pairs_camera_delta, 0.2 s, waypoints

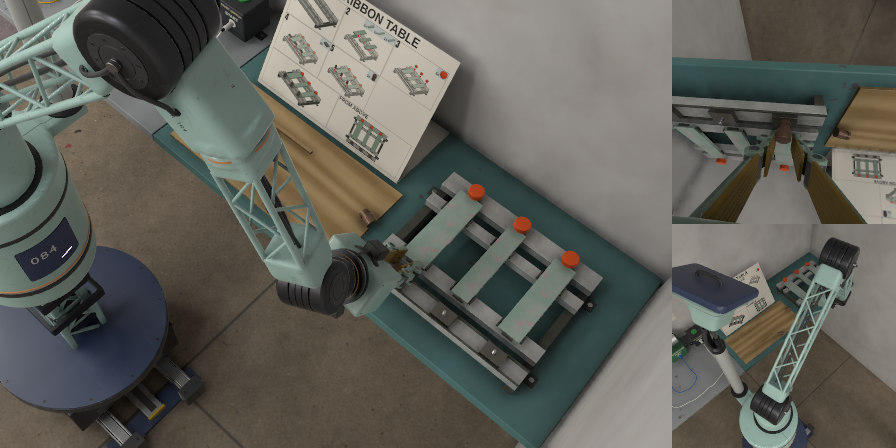R 130 73 1428, 49 -5 87, -68 -65 34, 29. Base. Camera 1349, 5 -51 -86

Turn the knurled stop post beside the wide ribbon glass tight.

position x=-19 y=+10 z=-7 rotation rx=+0.1 ry=+0.5 rz=+0.0 grip=-1
